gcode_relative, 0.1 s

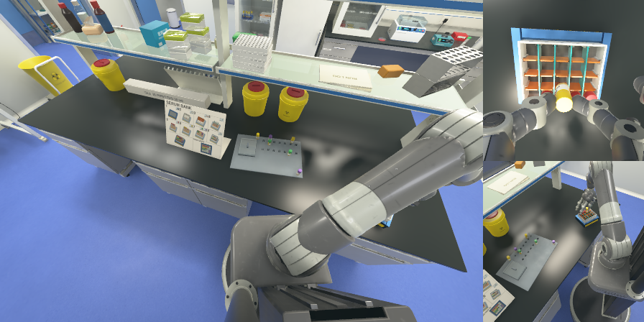R 273 -584 143, 6 3 -100, 69 72 6, 16, tips 0 -20 175, 30 94 176, 0 19 177, -30 95 176. Base. Camera 11 154 892, 55 -2 -83, -4 -100 0

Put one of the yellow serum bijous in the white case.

G91 G1 X0.4 Y0.2 Z-5.5 A-0.1 B-0.1 C0.0 S1.1
